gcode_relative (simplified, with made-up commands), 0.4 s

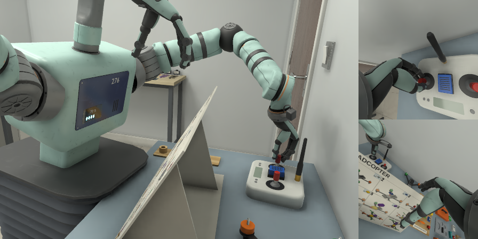R 357 -113 357, -8 0 -100, 100 0 -8, 81, tips 13 -10 103, 18 89 104, 3 90 105. L 566 216 72, -23 -25 -94, -64 -69 34, 13, tips 12 -26 105, 20 -52 105, 5 -52 105. Base. Camera 592 -529 402, -40 86 -32, 90 43 4

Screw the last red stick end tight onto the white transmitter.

T2 G91 G1 X0.7 Y0.5 Z0.5 A0.0 B-0.1 C12.4 S7.0
T2 M100 (thumb) 0.6 1.9 -0.8
T2 M100 (index) 0.4 7.1 0.3
T2 M100 (middle) 0.0 0.1 -0.4
